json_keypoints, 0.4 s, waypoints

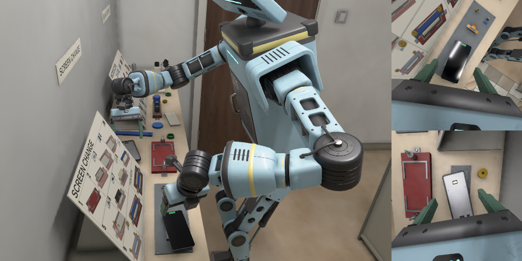R 528 -60 858, -8 36 -93, 98 22 0, 97. L 359 403 891, 14 -40 -91, -94 -34 0, 85. Base. Camera 437 1093 1518, -14 -87 -48, -99 13 6
{"right": {"points": [536.9, -103.3, 969.5, 470.5, -73.3, 857.6, 584.7, -47.6, 857.9]}, "left": {"points": [341.7, 451.1, 999.6, 309.2, 385.7, 890.9, 408.0, 421.1, 890.7]}, "base": [0.0, 0.0, 0.000]}

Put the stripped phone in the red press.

{"right": {"points": [540.0, -97.7, 963.9, 474.0, -68.5, 851.6, 588.1, -42.9, 852.0]}, "left": {"points": [341.6, 450.6, 999.8, 309.1, 385.1, 891.1, 407.9, 420.7, 890.9]}, "base": [0.0, -0.1, 0.000]}
